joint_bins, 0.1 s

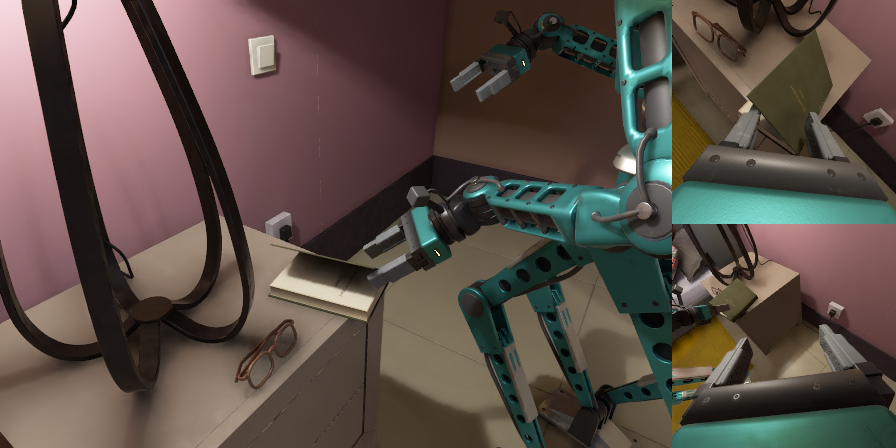R joints 12 28 -21 110 -110 64 -43, 437 -68 273, 29 80 -53, 94 -35 -1, 94. L joints -33 19 -15 107 -51 -61 -76, 274 354 71, 54 60 -60, 80 -58 14, 62. Torso joints 98. Camera -177 791 503, 68 -54 -49, -62 -79 0

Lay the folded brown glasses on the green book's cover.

128 128 128 128 128 128 128 255 123 127 130 128 125 131 137 168 128
